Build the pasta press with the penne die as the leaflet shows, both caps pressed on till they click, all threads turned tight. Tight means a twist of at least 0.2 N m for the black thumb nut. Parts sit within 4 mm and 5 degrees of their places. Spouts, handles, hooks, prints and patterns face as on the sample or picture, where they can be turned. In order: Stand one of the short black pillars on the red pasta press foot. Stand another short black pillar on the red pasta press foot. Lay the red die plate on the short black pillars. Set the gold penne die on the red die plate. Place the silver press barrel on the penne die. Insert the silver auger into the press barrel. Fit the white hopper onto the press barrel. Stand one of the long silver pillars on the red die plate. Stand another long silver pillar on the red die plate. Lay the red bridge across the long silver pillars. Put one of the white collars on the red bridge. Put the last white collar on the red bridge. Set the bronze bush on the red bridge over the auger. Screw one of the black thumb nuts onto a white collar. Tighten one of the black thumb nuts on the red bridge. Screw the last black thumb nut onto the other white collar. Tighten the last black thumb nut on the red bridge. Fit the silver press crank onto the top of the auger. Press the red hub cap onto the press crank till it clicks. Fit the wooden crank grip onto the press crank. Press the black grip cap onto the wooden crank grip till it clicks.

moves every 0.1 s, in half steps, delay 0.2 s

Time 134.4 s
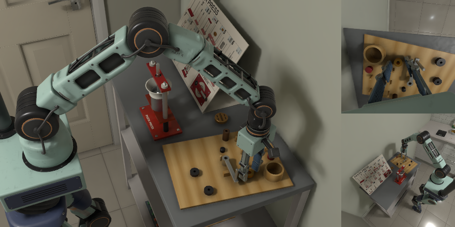C544 R555761450500600500424500435043e484639456

hold
hold
hold
hold
hold
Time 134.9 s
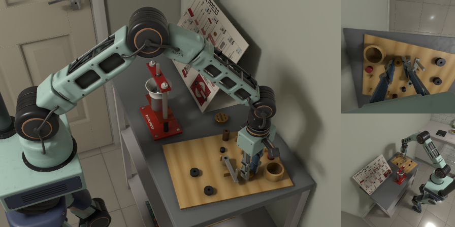C544 R555761450500600500424500435027e484639456

hold
hold
R500480500
R498456501
R492430505
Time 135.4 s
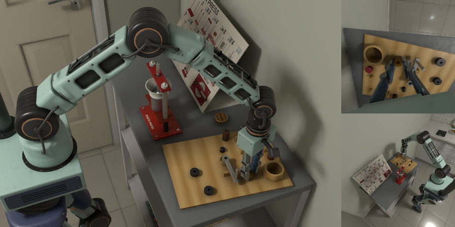C544 R555761450500600500424500435026e484639456

R481414515
R463416534
R445430551
R433438558
R431442559
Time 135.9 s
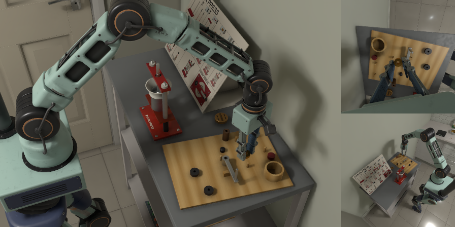C544 R549741456501600501424501435026e474628457

R433444561
R431444562
R433446561
R433446561
R433444561
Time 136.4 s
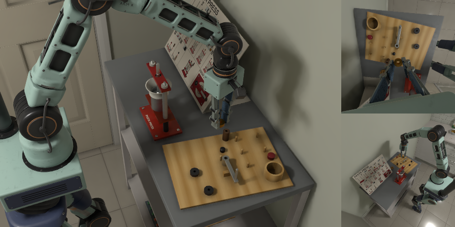C544 R530725472501600500424501435026e455614461

R431442562
R431444559
R430444561
R433446561
R432444564
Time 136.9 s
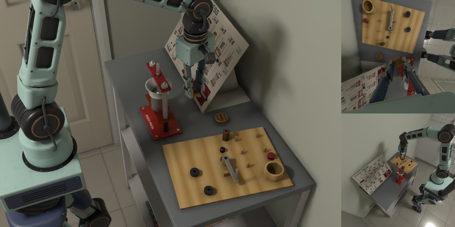C544 R512710489501600500424501435026e437607460

R431444562
R433446558
R438454558
R446468550
R464496533
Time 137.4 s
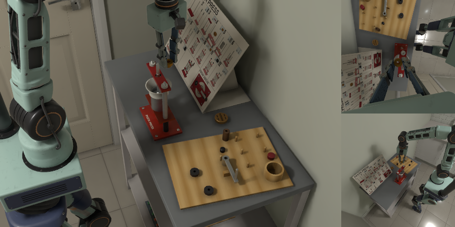C544 R493694506501600500424501435026e425603455

R482518517
R494522506
R498514501
R500504500
hold
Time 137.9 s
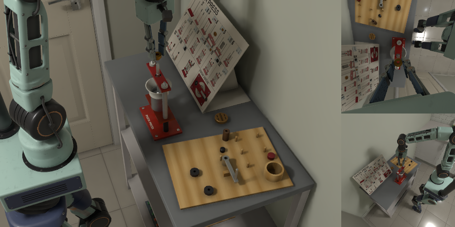C544 R486695513500600500424500435026e423603456

hold
R502510499
R502518499
R502520499
R500516500
R500514500
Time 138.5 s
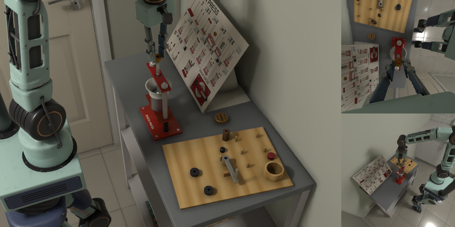C544 R487697512500600500424500435026e423603456

R500512500
hold
R499502498
hold
R500500500
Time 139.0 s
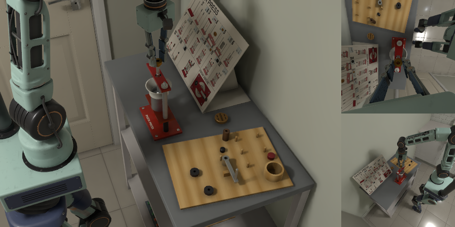C544 R487701512500600500424500435026e424603457

R500502500
R500516500
R500532500
R501542502
R501542502
R500532500
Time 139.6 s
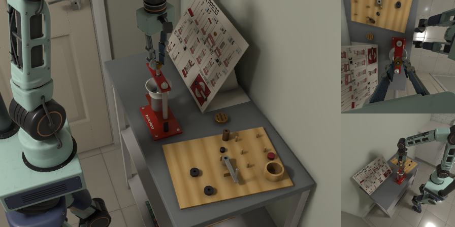C544 R487705512500600500424500435026e425604458

R500520500
R500514500
R500512500
hold
hold
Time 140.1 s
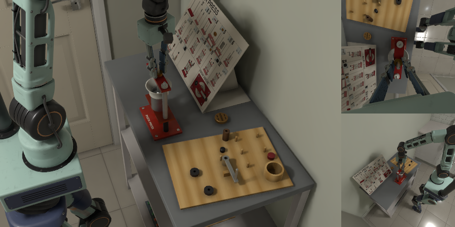C544 R487713512500600500424500435026e427604460

hold
R499500503
hold
R499502503
R499502503500500500510
hold
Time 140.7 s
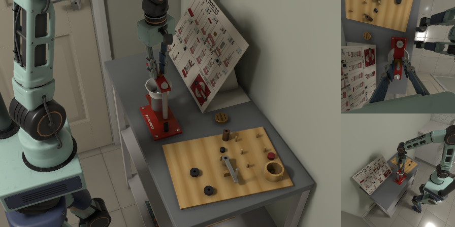C544 R487713513500600500424500435026e427604460

hold
hold
R499500498
hold
hold
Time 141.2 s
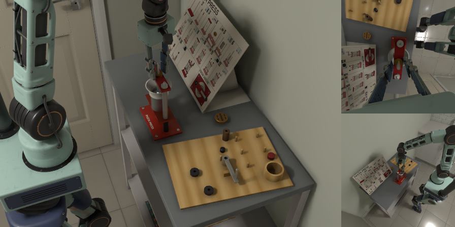C544 R486714513500600500424500435036e428605460

hold
R500480500
R500458500
R501432497
R503422491500498500508
R517448465498490501500
R530486437498482501500
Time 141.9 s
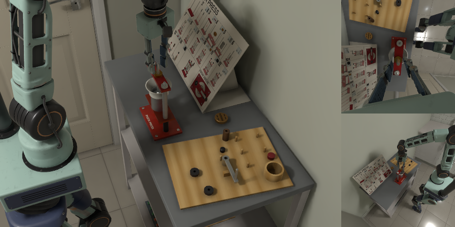C544 R486705513500600500424500435036e425604458

R538524423500478500500
R537544421500476500500
R537556421498476501500
R534560425498478501500
R534568428500480500500
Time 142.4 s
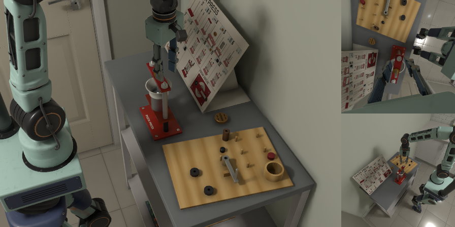C544 R494703496500600500435500424044e423603453

R531572431499482498500
R529576435499482498500
R529576438499480498500
R529576438499480498500
R529576435500482500500
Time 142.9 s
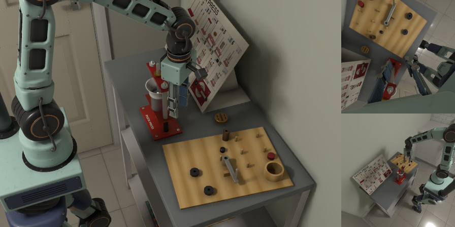C544 R503722477499600500451500413044e432605455

R530576437500482500500
R528574441499482498500
R524568446499482498500
R521558455499486498500
R515544471499492498500
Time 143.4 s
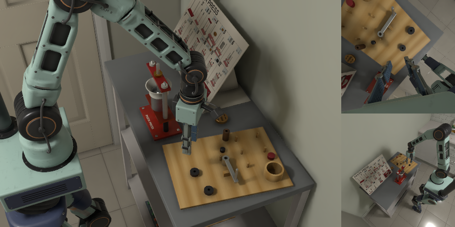C544 R510743460499600500467500406044e449611456

R507530486
R503518493
R501510497
hold
hold
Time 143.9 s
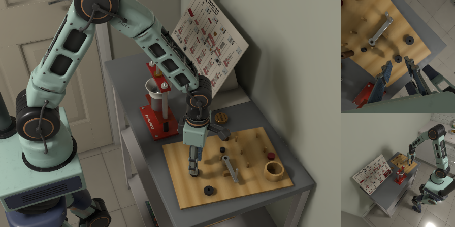C544 R514754453499600500474499403044e459616455

hold
R500518500
R500536500
R500540500
R500532500502500499500
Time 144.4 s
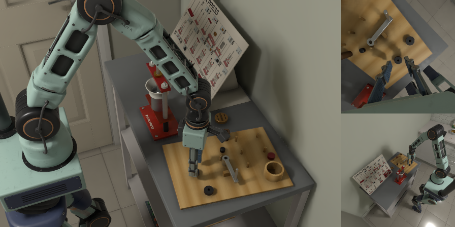C544 R514757453500600499474499404044e460616455

R498518501
hold
R500500500
R500500500500500500472
hold
hold
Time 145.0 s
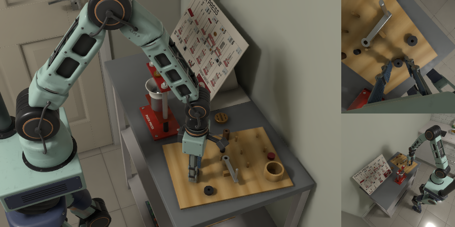C544 R514763453500600500474500404044e465620455

hold
hold
hold
hold
hold
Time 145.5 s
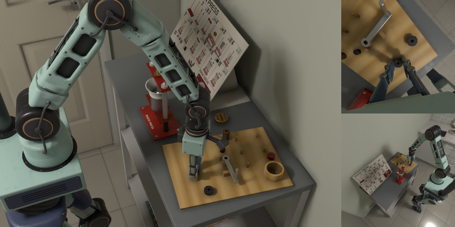C544 R514763453500600500474500404027e465620455

R500478500
R500454500
R496428508500498500500
R492410517500494500500
R483404535498484501500
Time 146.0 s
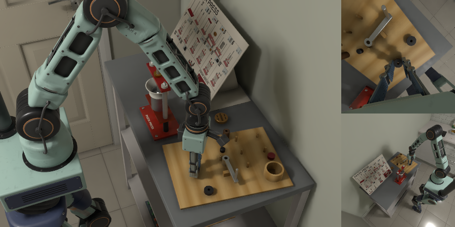C544 R514758453500600500474500404027e461617455

R475412553498472501500
R469416566498466501500
R467422567501466502500
R467422567501466502500
R467422567501466502500
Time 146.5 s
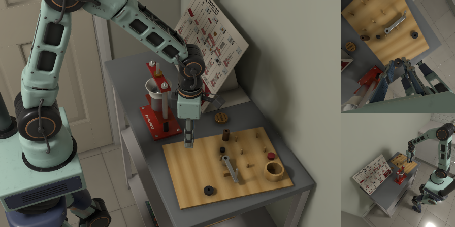C544 R508734464501600499492499400027e441607454

R469422569501468502500
R468422571501466502500
R467426570501464502500
R467434570501464502500
R469454566501468502500
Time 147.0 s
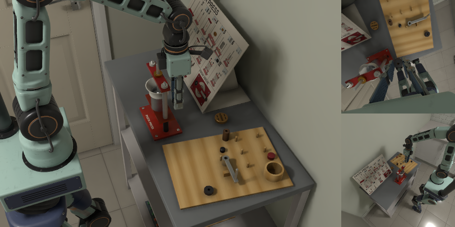C544 R500712482501600500524500403027e427603452

R474478555500472500500
R482502538500482500500
R490520521501492502500
R497522507
R501512502
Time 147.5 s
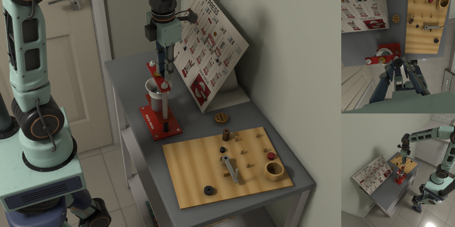C544 R492702498500600500550500413027e423603452

R500504500
hold
hold
hold
R500508500
R499516498
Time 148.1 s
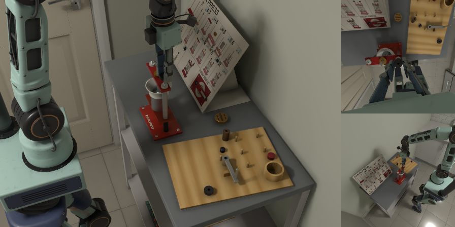C544 R492705499500600501550501414027e424603453

R499518498
R502516499
R500514500
R500514500
hold
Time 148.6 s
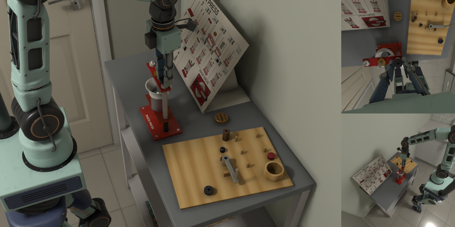C544 R492709499500600500550501414027e425603454

hold
hold
R500500500500546500500
R500500500500592500500
R500500500500610500500
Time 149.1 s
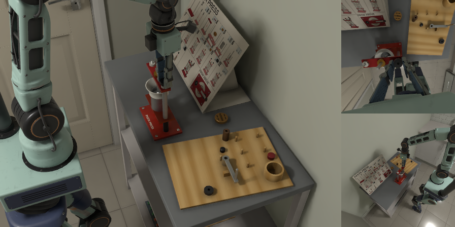C544 R492711499500600500547501412027e426603454

R500500500500610500500
R500500500500610500500
R500500500500608500500
R500500500500610500500
R500500500500610500500
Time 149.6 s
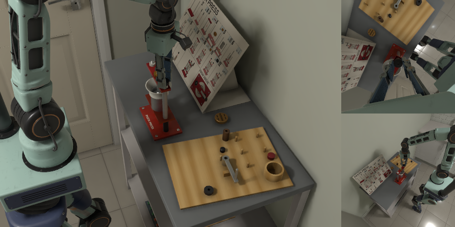C544 R492711499500600500449500414027e426603454

R501500502500610500500
R501500502500612500500
R501500502500610500500
R501500502501610502500
R501500502501612502500
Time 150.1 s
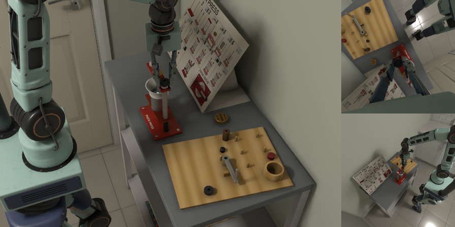C544 R492711499500600500400500501027e425603455

R503500501501604502510
R503500501503564501500
R503500501502514499500
R500500500500456500500
R498500501500414500500
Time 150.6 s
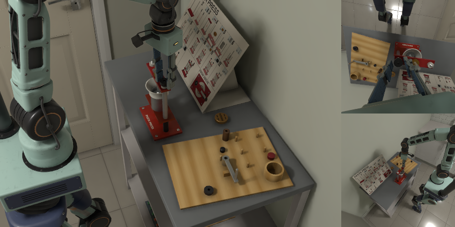C544 R492711499500600501431500572037e425603455

R500502500500398500500
R499500498500392500500
R499500498500392500500
R500500500500392500500
R500500500500394500500
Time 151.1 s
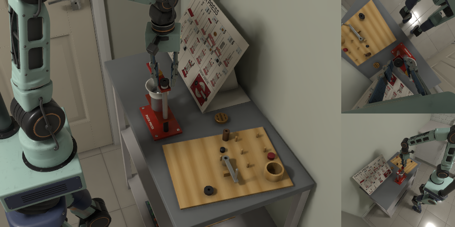C544 R492711499500600501400500497037e425603455

R500500500500394500500
R500500500499394498500
R500500500499394498500
R500500500500394500500
R500500500500396500500
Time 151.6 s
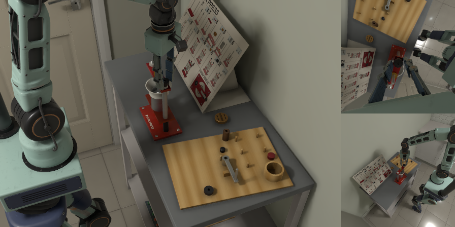C544 R492711499500600500449500414037e426603454

R500500500500394500500
R500500500500392500500
R500500500500394500500
R500500500500396500500
R500500500500394500500
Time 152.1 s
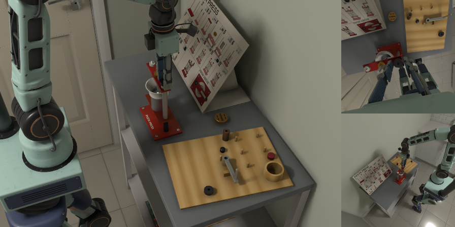C544 R492711499500600501545501410037e426603454

R500500500499394498500
R500500500499394498500
R500500500500394500500
R500500500500392500500
R500500500500394500500
